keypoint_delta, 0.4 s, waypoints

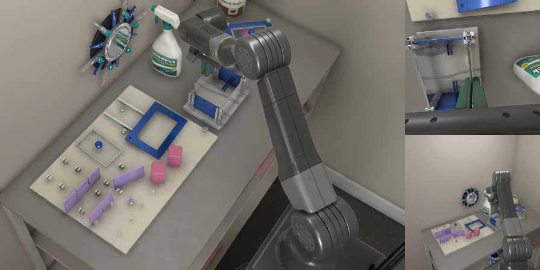R 113 1322 1118, 1 100 1, -84 0 54, 2. Base. Camera 1445, 6 83 55, 100 -8 0

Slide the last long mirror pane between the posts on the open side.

R501540503494500500502500496 B500500500
